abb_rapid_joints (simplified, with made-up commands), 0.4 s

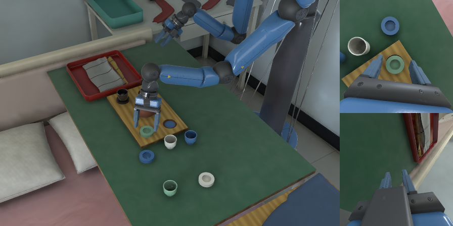R joints 4 -6 134 3 -86 -93, 502 -235 87, 67 0 -75, 75 0 67, 33. L joints 4 40 69 -18 -96 -127, 694 331 61, 18 33 -93, 88 -48 0, 72. Torso joints 547. Base. Camera 884 1376 1097, -20 -71 -67, -97 25 2
T_ROB_R: MoveAbsJ [4.3,-5.6,133.7,3.1,-86.4,-93.5], v10, fine, tool0;
T_ROB_R: g_MoveTo 32.6;
T_ROB_L: MoveAbsJ [4.2,40.4,68.7,-18.5,-96.5,-127.0], v10, fine, tool0;
T_ROB_L: g_MoveTo 72.3;
Set_torso [546.9];
Set_base [0.0,0.0,0.0];

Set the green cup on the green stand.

T_ROB_L: MoveAbsJ [4.2,41.1,70.5,-18.6,-98.9,-127.8], v50, fine, tool0;
Set_base [0.0,-0.1,0.0];
